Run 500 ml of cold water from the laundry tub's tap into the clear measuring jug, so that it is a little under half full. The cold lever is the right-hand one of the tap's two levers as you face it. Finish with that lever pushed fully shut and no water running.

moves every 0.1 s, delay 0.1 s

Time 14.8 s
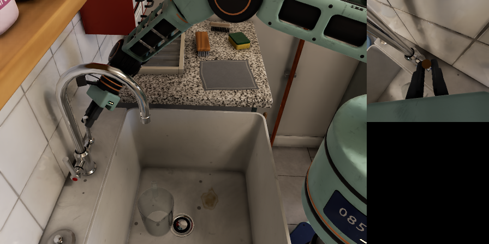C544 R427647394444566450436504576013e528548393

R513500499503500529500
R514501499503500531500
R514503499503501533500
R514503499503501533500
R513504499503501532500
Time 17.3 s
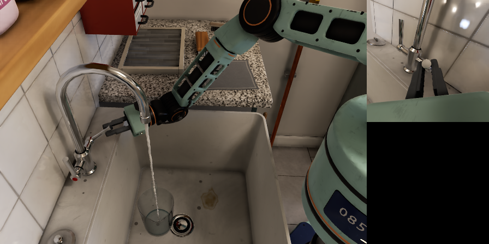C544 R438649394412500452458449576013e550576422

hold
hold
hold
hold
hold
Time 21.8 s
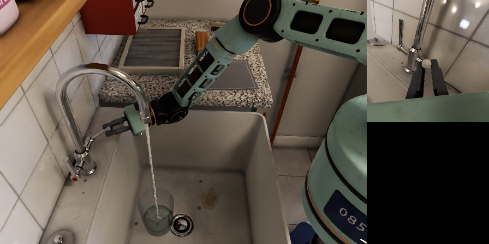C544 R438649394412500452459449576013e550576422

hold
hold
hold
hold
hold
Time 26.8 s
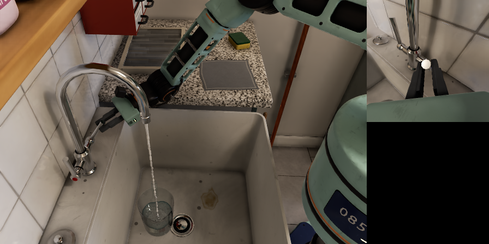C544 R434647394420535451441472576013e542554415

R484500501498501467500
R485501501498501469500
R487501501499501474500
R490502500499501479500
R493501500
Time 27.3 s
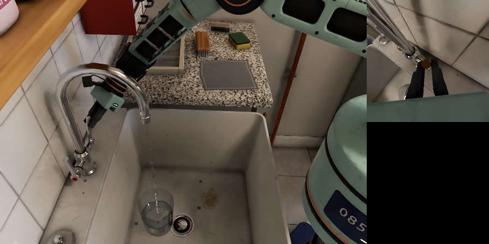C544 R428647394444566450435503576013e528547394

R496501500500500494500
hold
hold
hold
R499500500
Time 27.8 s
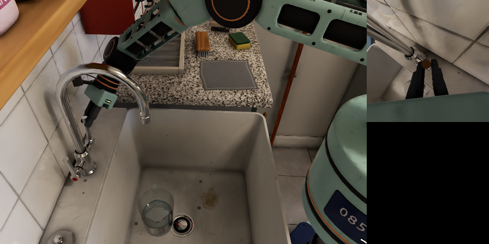C544 R427647395451571450436509576013e525550390

R500500500500500500527
hold
hold
hold
R501499499
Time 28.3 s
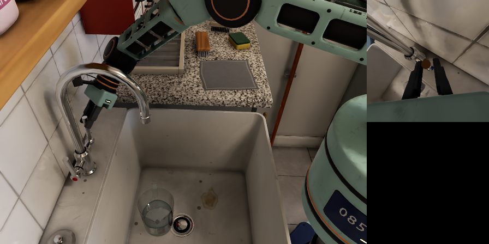C544 R427647395451571450436509576031e526550390

hold
R502497501
R507491506
R514481513500500500503
R524471521
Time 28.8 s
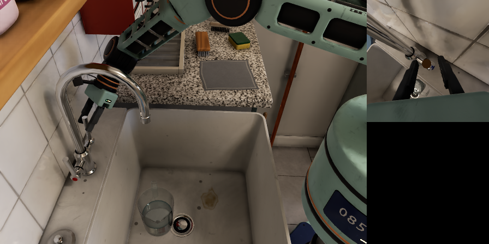C544 R428647395451572450436509576040e526549390

R533464525500500500520
R539462526
R541463525500500500527
R540467522
R536471519500499500508
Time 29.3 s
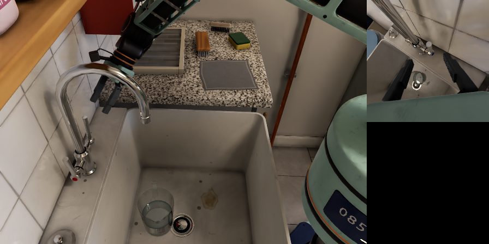C544 R440633405451571450436509576071e534532395

R529477515
R522482511
R513489507
hold
R502498501
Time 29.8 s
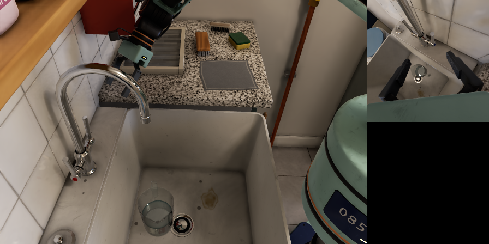C544 R452623411451571450436509576079e541521398

hold
hold
hold
hold
hold
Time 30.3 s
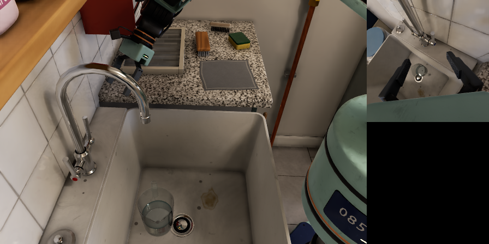C544 R453623412451571450436509576079e542521398

hold
hold
hold
hold
hold
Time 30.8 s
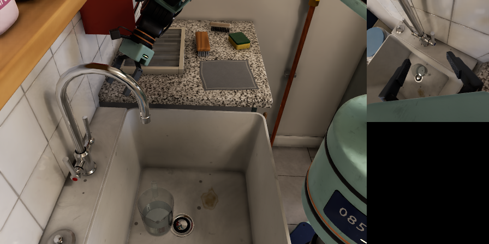C544 R453623412451571450436509576079e542521398

hold
hold
hold
hold
hold
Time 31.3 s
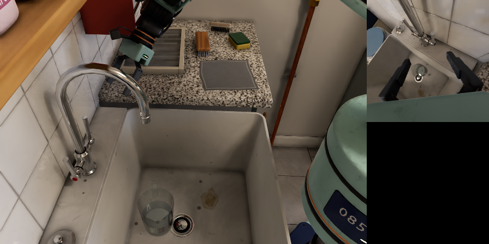C544 R453623412451571450436509576079e542521398

hold
hold
hold
hold
hold
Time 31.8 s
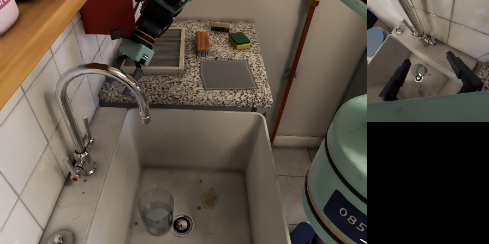C544 R453623412451571450436509576079e542521398

done
